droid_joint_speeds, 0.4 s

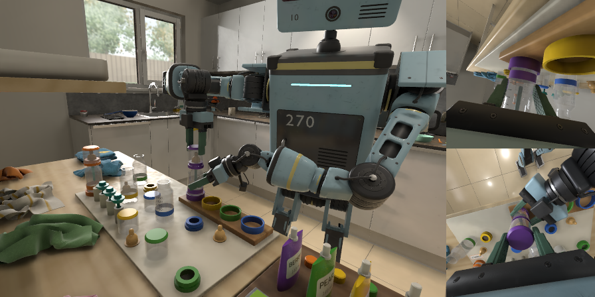R joints 110 74 -93 134 92 -90 75, 331 -312 190, 1 0 -100, 25 97 0, 48. L joints 59 -10 -84 87 19 -44 29, 332 -312 75, 28 -81 -51, 95 32 1, 50. Torso joints 490. Base. Camera 907 128 380, -83 -49 -25, -51 86 3

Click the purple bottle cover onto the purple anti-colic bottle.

[-0.10, 0.00, -0.05, -0.01, -0.12, 0.09, -0.01, 0.64, 0.00, -0.01, 0.00, -0.01, 0.01, 0.00, 0.00, 0.64, -0.001, 0.000, 0.000, 0.000]
